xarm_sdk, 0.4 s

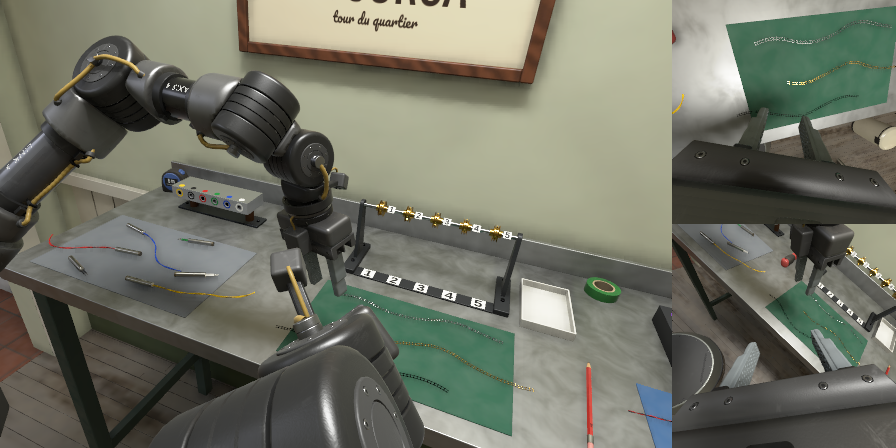R 511 -81 1034, 25 73 -63, 89 9 45, 73. L 597 106 978, 22 -6 -97, 38 -91 15, 44. Camera 388 -371 1359, 37 80 -47, 92 -39 6
right.set_servo_cartesian([511.2, -81.5, 1034.4, 145.0, -39.2, 119.4])
right.set_gripper_position(564)
left.set_servo_cartesian([597.1, 105.6, 977.7, 171.5, -10.4, 24.1])
left.set_gripper_position(340)

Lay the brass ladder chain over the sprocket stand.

right.set_servo_cartesian([556.7, -74.9, 1020.6, 144.3, -56.8, 97.5])
right.set_gripper_position(495)
left.set_servo_cartesian([626.3, 99.8, 953.6, 169.9, -0.6, 71.1])
left.set_gripper_position(278)
